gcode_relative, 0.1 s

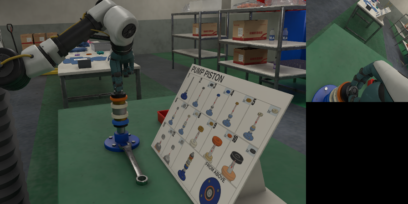R 487 -291 1002, 0 0 -100, 24 97 0, 18, tips 15 30 125, 24 62 125, 6 64 125, -10 40 66, -21 39 60. Base. Camera 241 -1144 1209, 38 88 -29, 91 -40 -4

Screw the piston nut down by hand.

G91 G1 X-0.4 Y-0.3 Z0.2 A0.2 B0.0 C-10.7 S0.0
M100 (thumb) 1.4 10.8 -5.6
M100 (index) -1.3 -5.1 -3.0
M100 (middle) -1.0 -5.3 -2.9
M100 (ring) 0.0 0.1 -1.8
M100 (little) -0.3 -0.1 -2.7
